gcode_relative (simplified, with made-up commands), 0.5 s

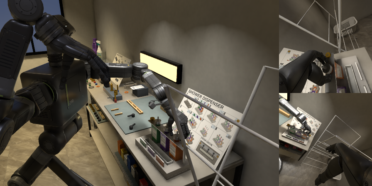R 322 -344 548, 0 0 -100, 89 45 0, 96, tips 15 -12 123, 21 106 124, 4 106 125, -13 107 122, -28 104 102. L 573 30 164, 0 1 -100, -89 46 0, 42, tips 15 -18 124, 24 -75 125, 7 -75 125, -10 -40 64, -22 -40 58. Base. Camera 596 -845 736, -21 90 -37, 98 22 -2

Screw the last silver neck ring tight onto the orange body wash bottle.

T1 G91 G1 X0.1 Y-0.4 Z-0.1
T2 G91 G1 X0.4 Y-1.3 Z0.5 A-0.2 B-0.3 C32.4 S31.8
T2 M100 (thumb) 0.1 -5.3 0.0
T2 M100 (index) 0.0 5.1 0.0
T2 M100 (middle) 0.0 4.9 0.0
